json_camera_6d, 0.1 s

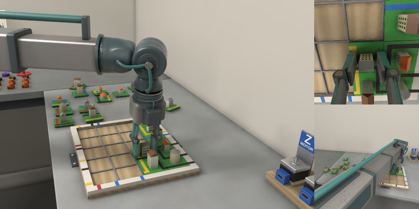R -29 104 718, -7 87 48, 93 -12 34, 32. Base. Camera 404, 2 -93 -38
{"arm": {"position": [-0.029, 0.104, 0.718], "rotation": [-0.358, -0.470, 0.807, 0.931, -0.117, 0.345], "gripper": 0.032}, "base": [0.000, 0.000, 0.000]}

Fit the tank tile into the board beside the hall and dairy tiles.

{"arm": {"position": [-0.029, 0.103, 0.718], "rotation": [-0.359, -0.470, 0.807, 0.931, -0.118, 0.345], "gripper": 0.036}, "base": [0.000, 0.000, 0.000]}
